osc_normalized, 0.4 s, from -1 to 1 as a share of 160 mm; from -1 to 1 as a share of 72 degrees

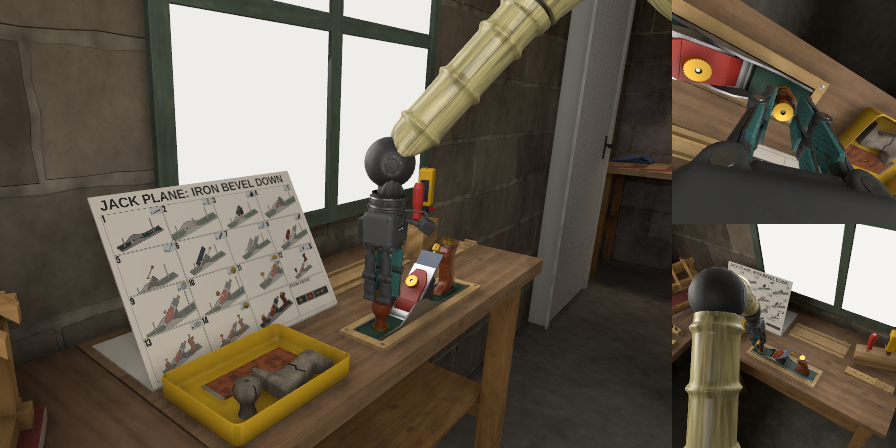R 828 -181 86, 0 0 -100, 33 94 0, 29. Base. Camera 773 658 426, 17 -95 -26, -98 -18 3

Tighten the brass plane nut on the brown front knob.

[0.003, -0.002, -0.001, -0.002, -0.001, 0.672, 0.48, 0.000, 0.000, 0.000]
